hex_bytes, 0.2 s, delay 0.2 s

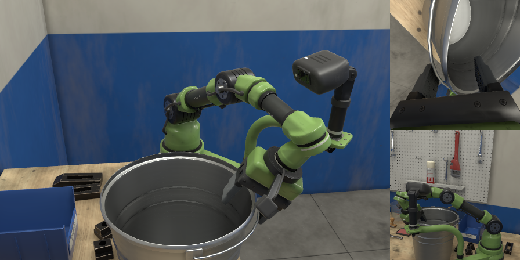R 99 439 560, -47 86 18, -86 -49 12, 64. Camera 683, 1 46 89, 100 -2 0

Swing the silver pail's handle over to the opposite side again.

7F384E7A18F57C47C351A
